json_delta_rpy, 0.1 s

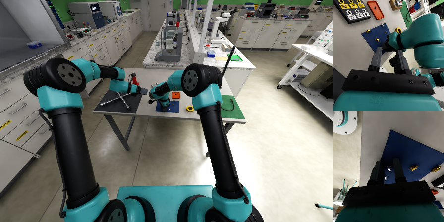R 664 11 859, -1 2 -100, 90 43 -1, 26. L 697 146 1002, 20 -87 -45, -69 -45 56, 32. Camera 49 -1 1500, 68 -1 -74, -2 -100 0

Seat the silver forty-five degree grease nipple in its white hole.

{"right": {"position": {"x": -0.1, "y": 0.0, "z": -2.4}}}
